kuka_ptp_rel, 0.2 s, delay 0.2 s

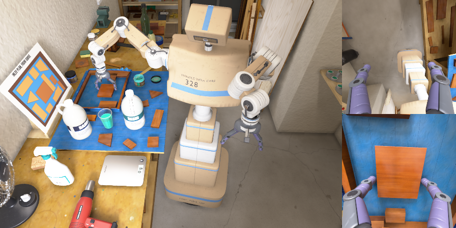R joints 66 133 -95 100 -64 12 139, -14 -659 33, 0 0 -100, 18 -98 0, 104, tips 0 -61 146, 0 59 147. L joints 135 -5 -147 52 -78 70 -140, 470 199 284, 0 0 -100, 0 -100 0, 126, tips 0 75 146, 0 -74 147. Torso joints 533. Base. Camera 1081 76 1056, -67 -18 -72, -23 97 -3

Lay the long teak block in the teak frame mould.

R: PTP_REL {A1 -2.22, A2 1.26, A3 4.11, A4 0.30, A5 -2.21, A6 2.24, A7 -0.08}
R: GRIP(104.0)
